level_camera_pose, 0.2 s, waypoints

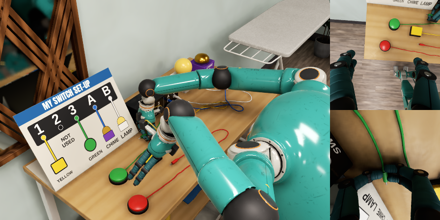R -92 946 1089, -8 100 -6, 60 0 -80, 4, tips 0 -12 128, 12 6 129, -12 11 130. L -45 701 693, -32 92 23, 60 1 80, 126, tips 0 75 145, 12 -74 147, -12 -74 147. Base. Camera 1725, -1 60 80, 100 1 0
R477736522492600494560500420004t500500500i500500500m500500500 L489675423468592523560501580126t500500500i500500500m500500500 B500500500

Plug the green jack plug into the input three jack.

R478737522492600494559500419000t500509495i500494496m500492496 L489675423469592523560501580126
